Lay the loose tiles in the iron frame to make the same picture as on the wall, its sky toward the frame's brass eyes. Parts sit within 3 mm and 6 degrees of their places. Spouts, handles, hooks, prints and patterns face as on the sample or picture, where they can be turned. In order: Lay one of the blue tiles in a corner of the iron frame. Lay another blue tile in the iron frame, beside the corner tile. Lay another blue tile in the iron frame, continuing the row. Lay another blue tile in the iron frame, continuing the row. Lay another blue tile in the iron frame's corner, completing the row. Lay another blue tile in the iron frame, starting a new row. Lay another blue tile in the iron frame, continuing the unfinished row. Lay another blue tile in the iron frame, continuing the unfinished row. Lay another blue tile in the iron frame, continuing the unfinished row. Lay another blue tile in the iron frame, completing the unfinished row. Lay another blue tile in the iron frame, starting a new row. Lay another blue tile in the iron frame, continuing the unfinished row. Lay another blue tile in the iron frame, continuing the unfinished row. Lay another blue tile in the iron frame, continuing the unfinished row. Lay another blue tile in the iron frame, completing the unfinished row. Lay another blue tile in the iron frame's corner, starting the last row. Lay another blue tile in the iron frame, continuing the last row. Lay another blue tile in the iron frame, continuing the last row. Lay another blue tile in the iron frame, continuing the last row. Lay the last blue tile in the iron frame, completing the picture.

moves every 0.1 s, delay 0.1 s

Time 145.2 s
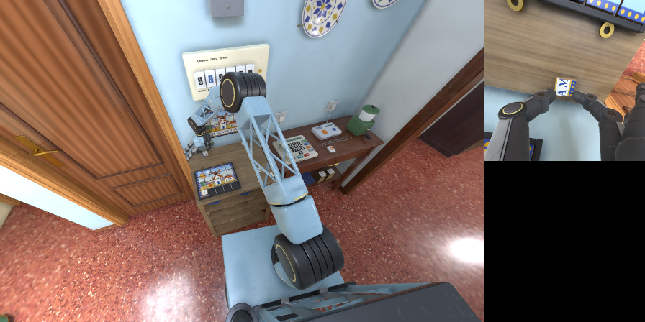C551 R433708441493599512412500452028t500473676i530625657m500525678r470624657e498564369

R497513499500508500500
R498514500500505500500
R500512500
R500508500501501500500t500502500m500499500
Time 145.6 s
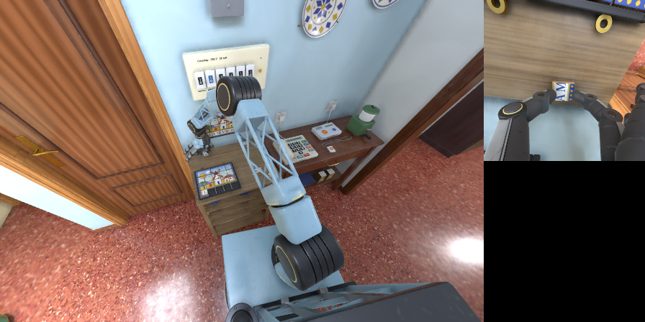C551 R432713440494599512409500459028t500473676i530625657m500525678r470624657e495567370

R500505500t500505500m500496500
hold
R500503500t500505500m500495500
Rt500505500
Rt500506500m500494500
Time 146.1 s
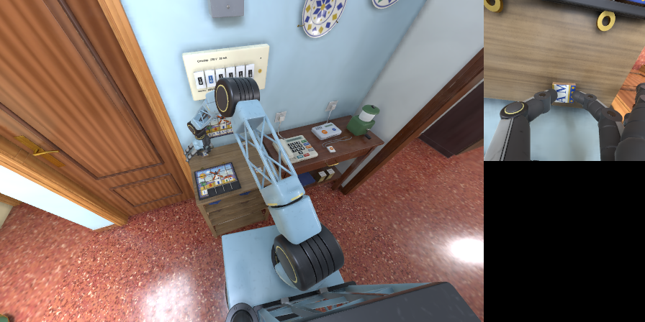C551 R432714441495599513408501460026t500475676i530625657m500524679r470624657e494568370

hold
Rt500506499m500493499
Rt500502499m500496499
Rt500505498i500499501m500492497r500499501
Rt500507497i500494505m500488495r500493505
Rt500510497i500493506m500485495r500493506
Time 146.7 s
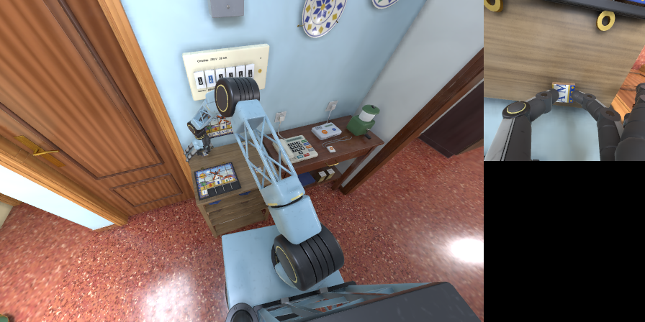C551 R432714441495599514408501460021t500478676i530623658m500522678r470623659e494568370

Ri500492506r500492506
R501503499i500492506r500492506
Ri500492506r500492506
R500502499i500492505r500492505
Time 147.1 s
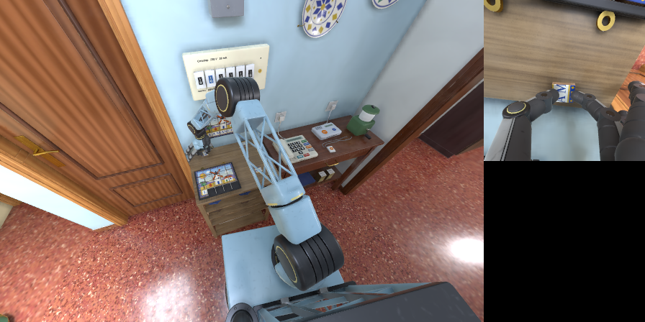C551 R432714441495599514408500460021t500478676i530614665m500523678r470613666e494567369

R500501499i500492505r500492505
R500497499i500492505r500492505
R501492498i500492505r500492505
R502483494500497500500i500492505r500492505
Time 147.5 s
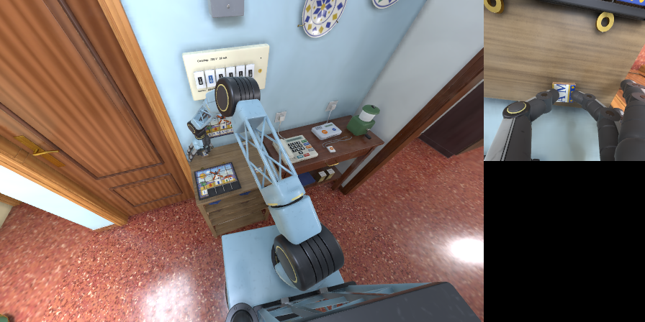C551 R432713440495599513408500460021t500478676i530604671m500523679r470604672e495566369

R504476487500492500500i500491504r500493504
R508475475500486500500t500508497i500493503m500487495
R512480464499480500500i500495502m500486495r500498501
R515486453499474500500t500509497m500485495
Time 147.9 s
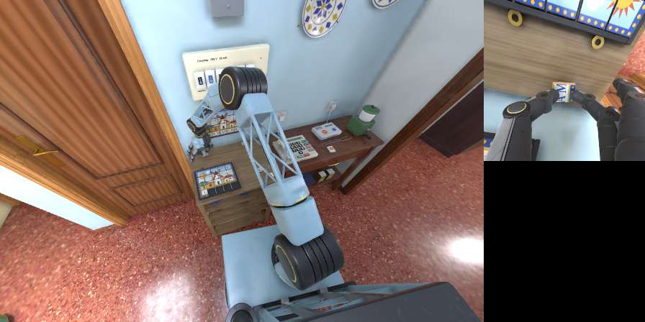C551 R434704431492599512417500444021t500478676i530596676m500523679r470597676e501556365

R518491447499470500500
R519496443500468500500r500499500
R518499443499467500500
R518500443499467500500
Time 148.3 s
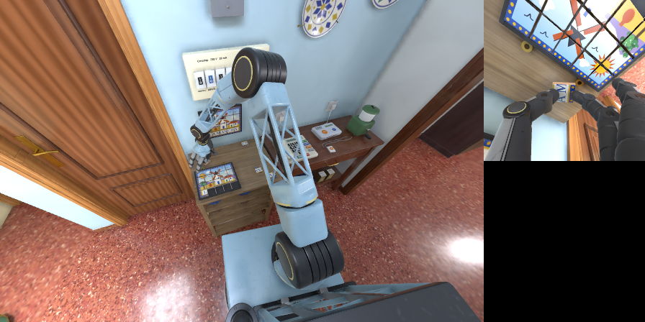C551 R441702409488599508448501415021t500478676i530595676m500523679r470596676e512545361

R518500444499468500500r500498500
R518500443499468500500
R518501443499468499500
R519503444499468499500
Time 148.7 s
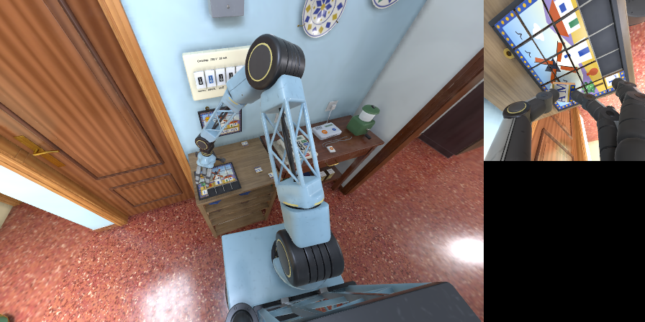C551 R448702386486599502490501401021t500478676i530595676m500523679r470594676e521540358

R517504447499470500500
R514506457499475500500
R510509468499482500500
R506511480499489500500
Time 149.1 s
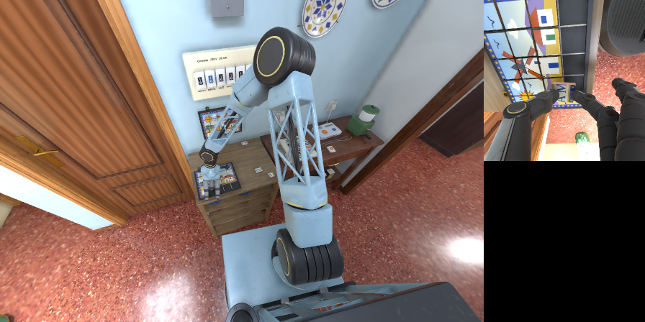C551 R454704368486599497525501403021t500478676i530595676m500523679r470594676e524538357

R504511489499494500500
R502507496t500508497m500487495
R500503499t500505498i500501500m500491497r500502500
Ri500506497m500492497r500506498
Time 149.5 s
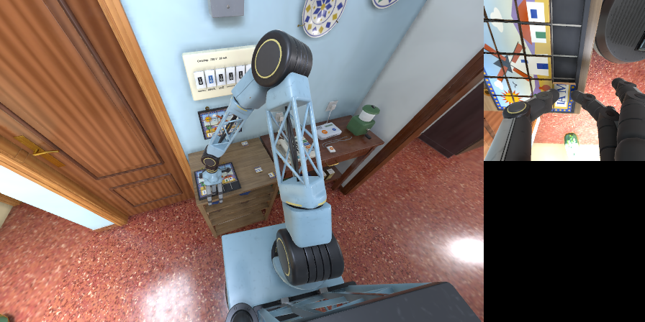C551 R455707365487599496530500405021t500478676i530595676m500523679r470595676e523539358

R500500500i500508496r500509496
Ri500509496r500508496
Ri500507496r500507496
R500500500
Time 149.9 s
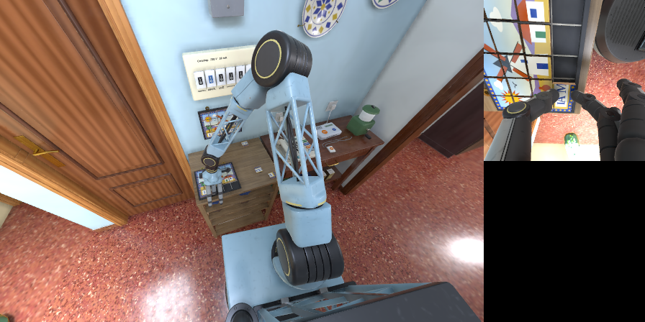C551 R455707365487599496530500405021t500478676i530604672m500523679r470604672e523539359

hold
hold
R499505499500499500500
R498510499500498500500
R498511499i500501500r500501499
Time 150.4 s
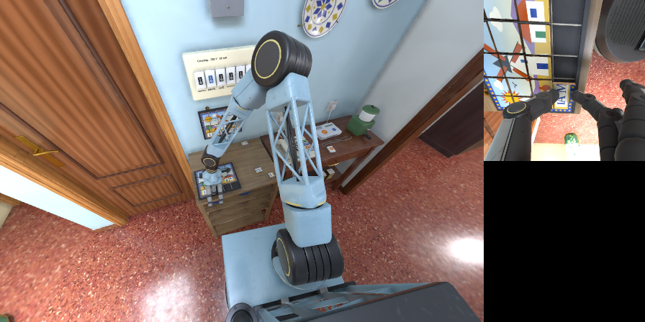C551 R455709365487599496531500405021t500478676i530606670m500523679r470606671e521541360

R500509499i500502499m500492498
R501505499t500502499i500506497m500494498r500506497
R501503499t500498499i500512492m500499499r500512492
Rt500496499i500515489m500502499r500516488
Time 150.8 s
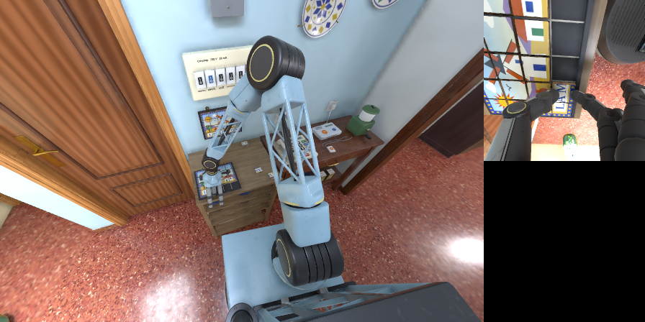C551 R454712365487599495532500405021t500478676i530610668m500522679r470610668e519542360

R500499500t500496500i500513490
R500495500t500496500r500508493
R501490501t500498500
R506484503500504500500t500499500e508487490
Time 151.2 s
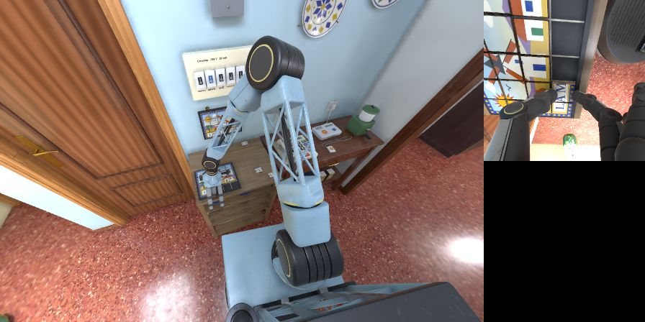C551 R455711365487599495532500405027t500474676i530624658m500524678r470624658e521541360

R513482507500508499500e512484487
R524483514501515498500e516482485
R535486520501521498500e519483486
R545490526500528498500e518483486
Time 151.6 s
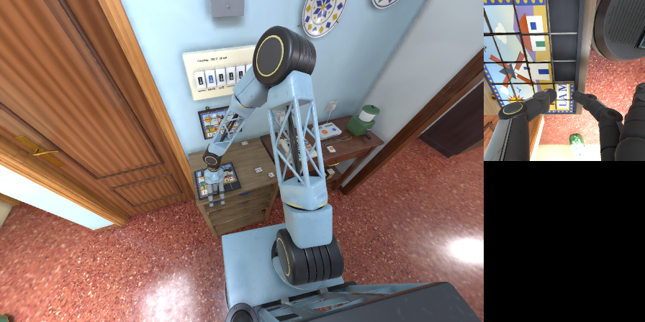C551 R461704369488599498518500402028t500474676i530625657m500524678r470624657e526534354

R550494529499531497500
R553497532499533497500
R554499532500534497500
R555500532499534496500
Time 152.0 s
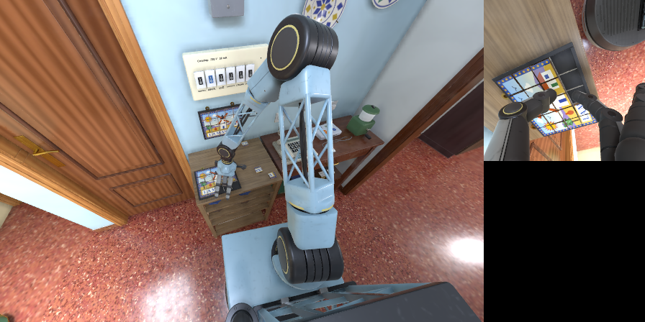C551 R481702381491600502474499403028t500474676i530625657m500524678r470624657e534530350

R554500532499534496500
R554500533498533497500
R554500532498533497500
R553502531498533497500
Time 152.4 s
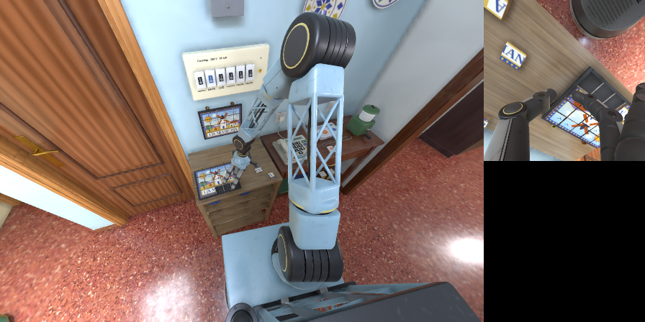C551 R503702393496600503433499426028t500474676i530625657m500524678r470624657e542530351

R550505531498531497500
R541508525499526498500
R531510519499519499500
R519511511500512499500
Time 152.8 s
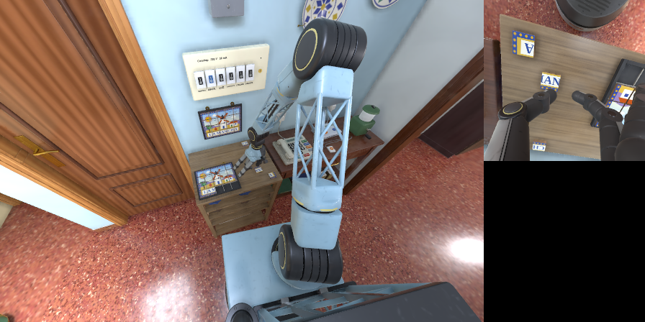C551 R522704404499600501409500458028t500474676i530625657m500524678r470624657e547534355

R511511506500506499500
R504507503500502499500
R501504501
R500501500500500500500
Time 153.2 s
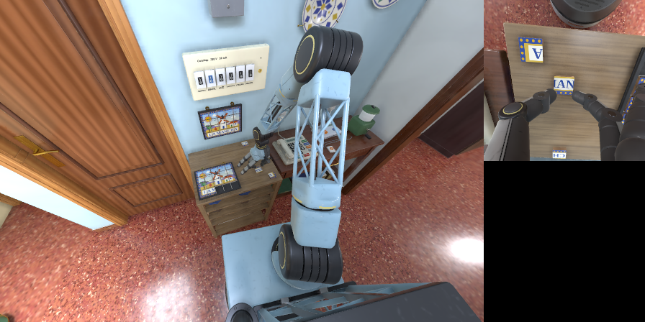C551 R526708407500600500406500466028t500474676i530625657m500524678r470624657e548536357

hold
hold
hold
R500510498500501500500
R501518496
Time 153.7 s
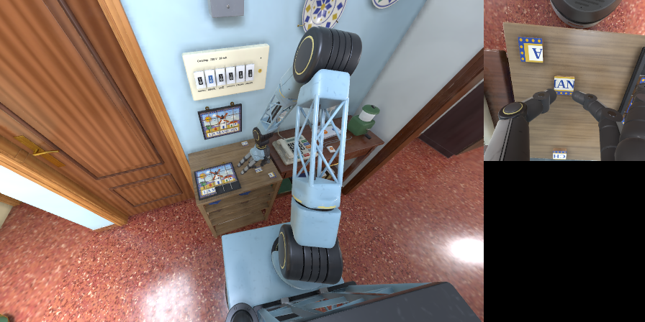C551 R526708407500600500406500466028t500474676i530625657m500524678r470624657e547537358

R501519497500501500500
R500511499t500501500m500499500
Rt500505500m500496500
R500502500
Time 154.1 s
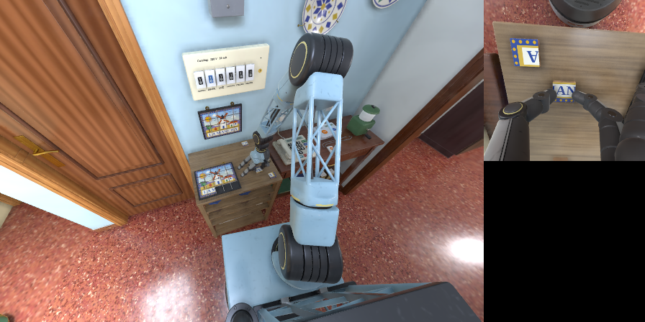C551 R526714406500600500405500467027t500474676i530625657m500524677r470624657e546540361

hold
Rt500505500m500495500
Rt500506500
hold
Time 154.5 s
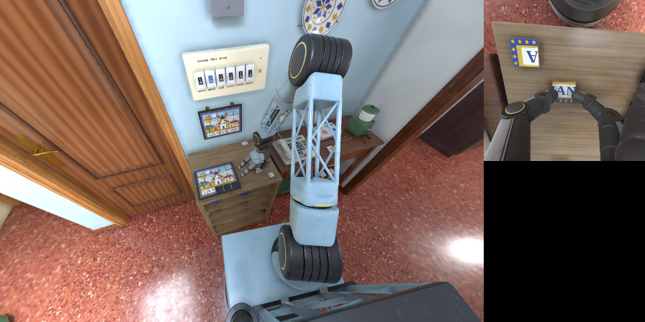C551 R526714406500600500406500467023t500477676i530625657m500524679r470624657e546540361

Rt500505500m500494500
R500503500t500501499m500493499
Rt500504499m500494498r500499501
Rt500507497i500497503m500490496r500496504
Rt500510497i500492506m500487495r500493506
Ri500492507r500493506
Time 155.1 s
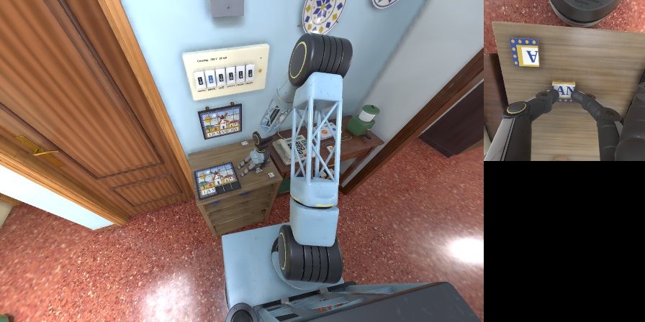C551 R526714406500600500405500467021t500478676i530623658m500523678r470623658e546540361

R500502500i500492506r500492506
Ri500492506r500492506
R500501500i500492506r500492506
R500500499i500492505r500492505
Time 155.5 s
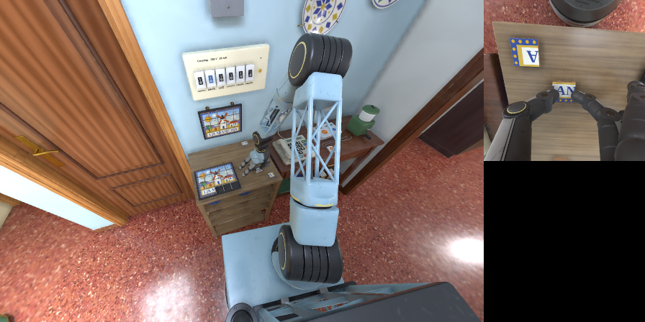C551 R526714406500600500405500467021t500478676i530613666m500523678r470613666e546540361

R500496500i500492505r500492505
R499491500500501500500r500492505
R496483498500505500500i500494503r500492505
R492477495500511500500i500495503r500492504
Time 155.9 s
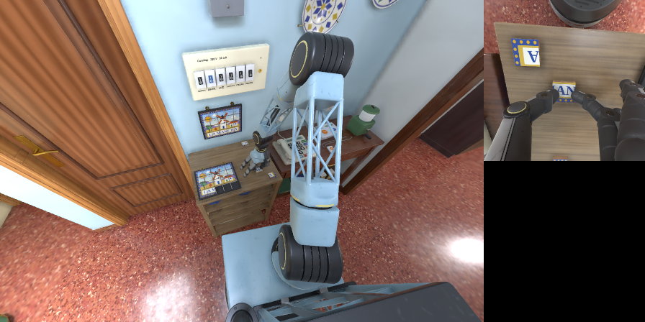C551 R526711406500600500405500468021t500478676i530605672m500523678r470604672e546537359

R485477492500521500500i500495503r500495502
R479481488500530500500i500495502r500497501
R473487484500538500500i500498501r500497501
R470491482500543500500
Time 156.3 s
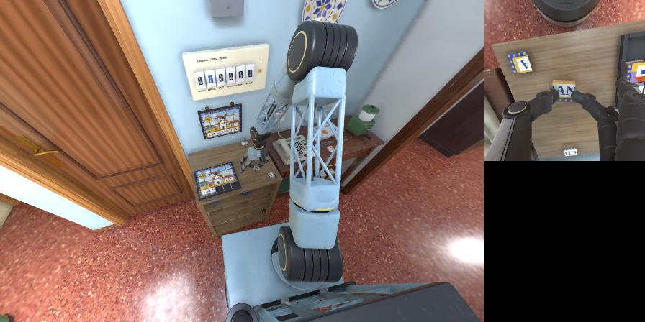C551 R520703402500600500400500500021t500478676i530598675m500523678r470598675e537530351

R468496481499546500500i500497501r500497501
R468499482499547500500i500498501
R468500482499547500500
R468500481500547500500i500498500
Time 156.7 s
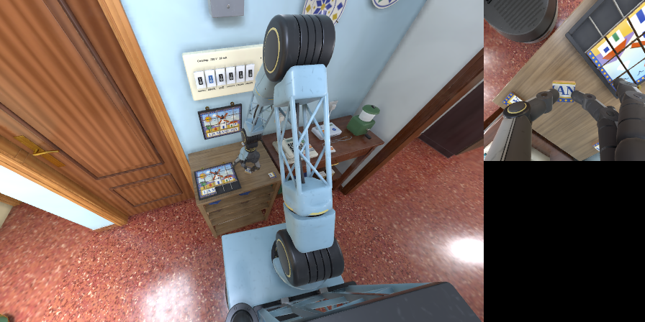C551 R507702395500600500420500560021t500478676i530596676m500523678r470595676e520528346

R469500480500547500500
R469500480500547500500e455499480
R469500481500547500500e456500478
R468500481500547500500
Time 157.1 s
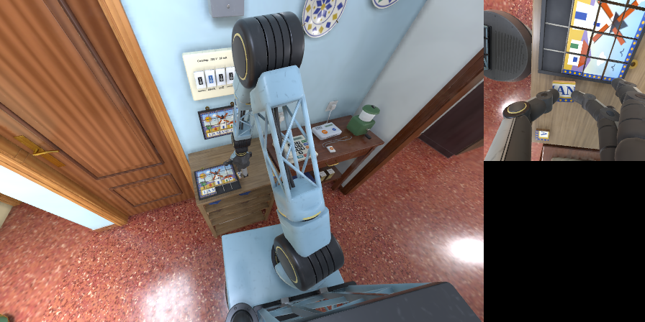C551 R494702387500600500474500597021t500478676i530594676m500523678r470594676e503528338

R468501480500546500500
R469500480500546500500
R469500480500547500500
R468500480500547500500
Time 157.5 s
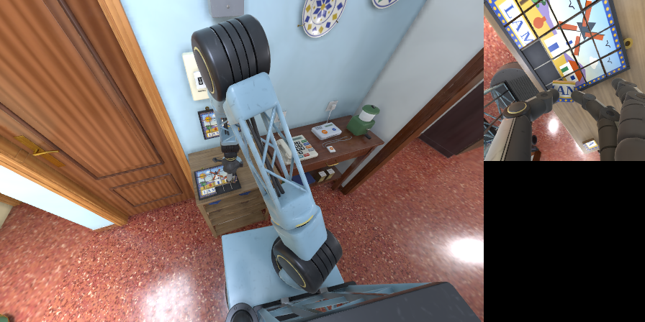C551 R482702380500600500538500592021t500478676i530594676m500523678r470594676e487529328

R469502480500546500500
R470504481500544500500
R475507484500536500500
R482510488500527500500
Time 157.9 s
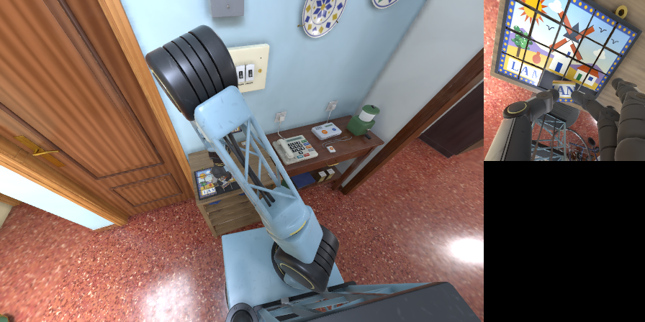C551 R469703372500600500586500552021t500478676i530594676m500523678r470594676e473532317

R489511493500517500500
R494510496500509500500
R498506498
R500503499500501501500
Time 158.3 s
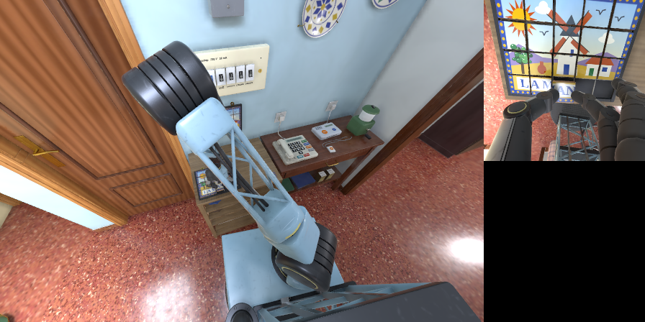C551 R465707369500600500595500532021t500478676i530594676m500523678r470594676e468535316

hold
hold
hold
hold
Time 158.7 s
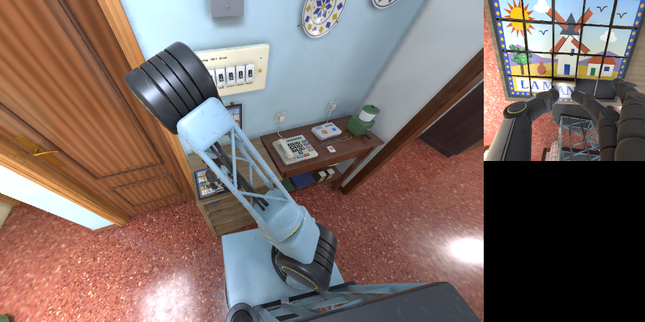C551 R465707369500600500595500531021t500478676i530594676m500523678r470594676e469535317

hold
R500504501
R500509502
R501511501500500499500
R501509500i500501500r500501500
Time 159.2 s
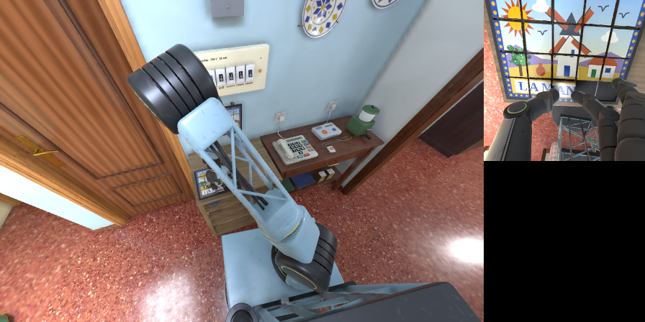C551 R465710369500600500595500532021t500478676i530594676m500523678r470594676e468537319

R500505499t500506497i500508497m500490496r500508496
Rt500500499i500520489m500496499r500520489
R501501500t500496499i500522487m500501499r500522487
R501500500t500495500i500519487m500502500r500521486
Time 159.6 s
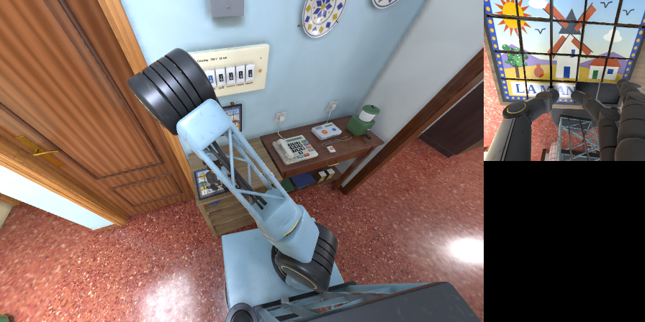C551 R465712369500600500595499532022t500477676i530614666m500522678r470614666e468538320

R500495500t500495500i500514489r500514489
R500490501t500495500
R502484505500495500500t500498500
R505482512499489500500
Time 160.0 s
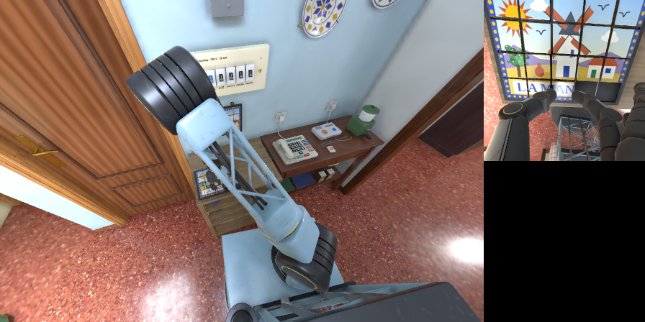C551 R465708370500600500594500533029t500472676i530624658m500524678r470624657e469536318

R510483523499479500500t500501500
R514487533499470499500
R517490543498461499500
R519494548498456499500
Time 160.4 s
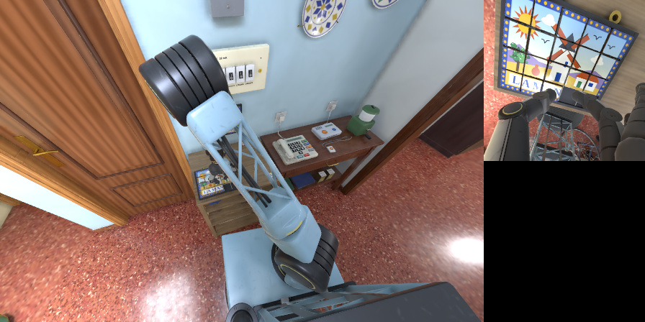C551 R470702382502600499574500567028t500473676i530624657m500524678r470625657e476534324

R521497551499453499500e521508535
R521499551499453498500e520510533
R520500550500452498500e522510533
R520500550500453498500e526510533
